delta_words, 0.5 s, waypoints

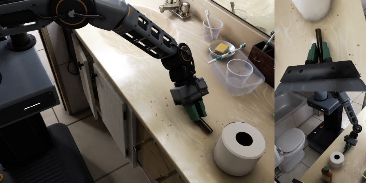R 186 623 476, 36 70 -61, -86 0 -51, 16. Camera 1433, 0 74 68, 100 0 0

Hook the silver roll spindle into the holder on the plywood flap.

R left 72 up 33 near 35 tipaway 5 tipright 9 close 16
